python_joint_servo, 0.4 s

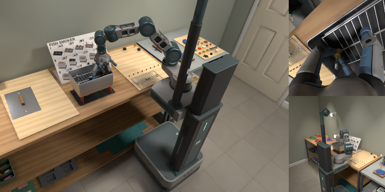R joints 9 -72 39 73 1 71 49, 434 382 149, -2 -5 -100, 97 23 -3, 12, tips 0 -14 157, 97 0 156, 0 17 156, -109 0 150. Torso joints 593. Base. Camera -645 931 1063, 55 -48 -68, -59 -80 9
arm.servo_j([0.154, -1.256, 0.686, 1.274, 0.020, 1.238, 0.850])
arm.gripper.move(0.012)
arm.move_thumb(0.000, -0.014, 0.157)
arm.move_index(0.097, 0.000, 0.156)
arm.move_middle(0.000, 0.017, 0.156)
arm.move_ring(-0.109, 0.000, 0.150)
torso.move(0.593)
base.move(0.000, 0.000, 0.000)

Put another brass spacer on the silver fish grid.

arm.servo_j([0.151, -1.253, 0.674, 1.271, 0.018, 1.253, 0.851])
arm.gripper.move(0.025)
arm.move_thumb(0.000, -0.022, 0.156)
arm.move_index(0.103, 0.000, 0.152)
arm.move_middle(0.000, 0.024, 0.156)
arm.move_ring(-0.113, 0.000, 0.148)
